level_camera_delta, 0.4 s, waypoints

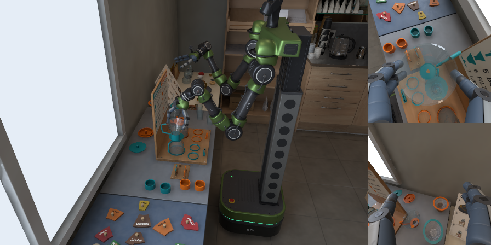R -39 678 1914, -91 34 -25, -27 0 96, 126, tips 0 -75 146, 12 74 147, -12 74 147. L -53 819 1332, -28 86 -42, -82 0 57, 90, tips 0 51 145, 12 -59 147, -12 -53 147. Base. Camera 1075, 0 52 85, 100 1 0

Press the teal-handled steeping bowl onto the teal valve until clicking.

R500500501500500500500t500500500 L499487571500480500485t500468496i500530500m500532497 B500500500
